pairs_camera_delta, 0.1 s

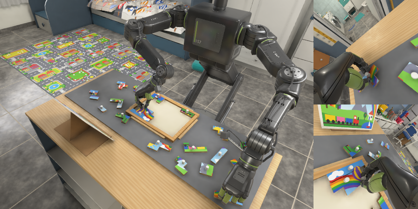R -66 5 1061, 1 77 64, -99 -7 11, 4, tips 15 36 125, 24 59 125, 6 53 125, -10 41 63, -21 39 57. L 239 310 724, -2 76 65, 62 -50 60, 15, tips 15 -32 124, 24 -62 125, 6 -63 125, -10 -40 66, -22 -39 59. Base. Camera 732, 3 -76 -65

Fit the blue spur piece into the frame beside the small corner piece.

R: position x=+0 y=+0 z=+0 grip=+5 thumb thumb_x=+0 thumb_y=-4 thumb_z=+0 index index_x=+0 index_y=+3 index_z=+0 middle middle_x=+0 middle_y=+4 middle_z=+0 ring ring_x=+0 ring_y=+0 ring_z=+0 little little_x=+1 little_y=+0 little_z=+1 | L: position x=+0 y=+0 z=+0 grip=-7 thumb thumb_x=+0 thumb_y=-5 thumb_z=+0 index index_x=+0 index_y=+5 index_z=+0 middle middle_x=+0 middle_y=+5 middle_z=+0 ring ring_x=+0 ring_y=+0 ring_z=+1 little little_x=+0 little_y=+0 little_z=+1 | base forward=+0 left=+0 turn_left=+0.0
